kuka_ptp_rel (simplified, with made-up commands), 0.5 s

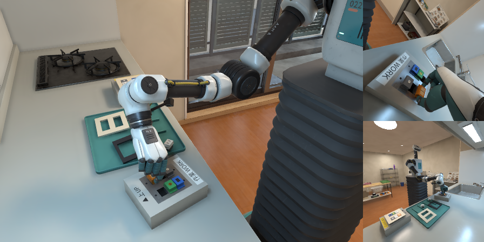R joints 40 2 65 41 -96 -91, 569 -137 70, 18 4 -98, -8 100 2, 13, tips 15 28 124, 15 66 125, 7 45 64, -10 43 56, -22 41 52. Torso joints 439. Base. Camera 768 357 616, -42 -71 -57, -86 51 0

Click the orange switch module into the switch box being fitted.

PTP_REL {A1 -0.61, A2 0.14, A3 -2.29, A4 0.33, A5 2.32, A6 -1.92}
GRIP(0.0)
SET_thumb({thumb_x -0.6, thumb_y -0.5, thumb_z 0.5})
SET_index({index_x -0.4, index_y 0.8, index_z -0.2})
SET_middle({middle_x -0.7, middle_y 1.0, middle_z -1.3})
SET_ring({ring_x -0.6, ring_y 0.2, ring_z -1.2})
SET_little({little_x -0.5, little_y 1.1, little_z -1.4})
